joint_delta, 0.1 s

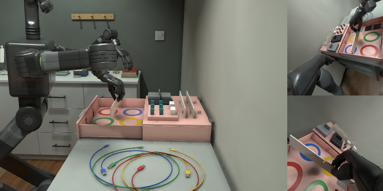R joints 104 31 -105 134 -126 99 -64, 391 -106 926, 5 -7 -100, 97 -23 7, 0, tips 15 40 125, 24 55 125, 7 54 125, -10 43 56, -21 39 53. L joints 64 53 -35 110 87 -86 -8, 457 215 1015, 0 0 -100, -57 82 0, 96, tips 15 12 123, 21 -106 124, 4 -106 125, -13 -107 122, -28 -104 102. Torso joints 259. Base. Camera 263 -1283 1324, 21 93 -31, 98 -22 0

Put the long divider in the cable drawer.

R498505499503496497501500t501515494i498495498m499492497r500499499l501500500 B500500500
